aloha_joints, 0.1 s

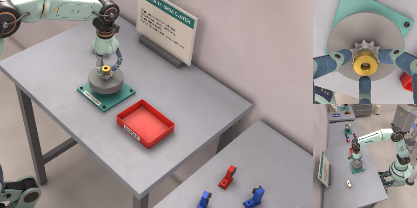R joints -8 13 87 -1 69 86, 485 64 124, 0 1 -100, 20 -98 -1, 41, tips 0 -28 147, 24 15 147, -25 14 147. Torso joints 145. Base. Camera 37 -1048 1155, 37 60 -71, 88 -46 6
[-0.131, 0.233, 1.512, -0.017, 1.201, 1.507, 0.29, 0.000, -0.028, 0.147, 0.024, 0.015, 0.147, -0.025, 0.014, 0.147, 0.145, 0.000, 0.000, 0.000]

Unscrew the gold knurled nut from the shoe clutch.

[-0.135, 0.233, 1.511, -0.025, 1.201, 1.987, 0.29, 0.000, -0.028, 0.147, 0.025, 0.015, 0.146, -0.025, 0.014, 0.147, 0.145, 0.000, 0.000, 0.000]
